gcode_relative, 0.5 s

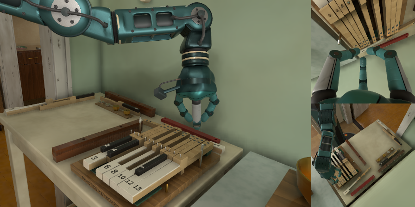R 247 -605 122, 32 -16 -94, 95 -3 32, 21, tips 0 -18 151, 17 10 150, -17 10 150. Base. Camera -321 -524 358, 94 5 -33, 7 -100 6

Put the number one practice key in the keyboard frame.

G91 G1 X35.8 Y14.3 Z3.6 A5.6 B-5.3 C-44.7 S27.8
M100 (thumb) 0.0 -10.5 4.4
M100 (index) 10.9 6.3 5.5
M100 (middle) -9.9 6.3 5.6
